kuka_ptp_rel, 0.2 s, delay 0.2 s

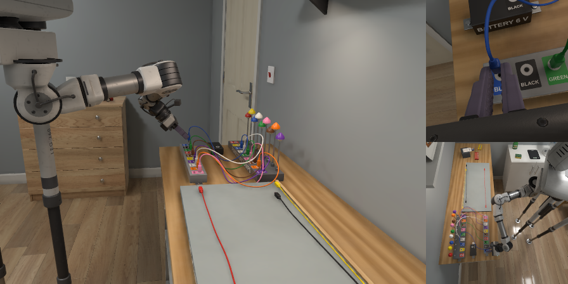R joints -38 100 -111 93 -123 86 115, 467 596 73, 65 26 -71, 37 -93 0, 11. Torso joints 641. Base. Camera 837 -734 442, -18 95 -28, 98 19 3

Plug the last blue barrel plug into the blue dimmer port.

PTP_REL {A1 -0.24, A2 -0.68, A3 -0.48, A4 -0.39, A5 -0.55, A6 -0.30, A7 0.28}
GRIP(0.0)
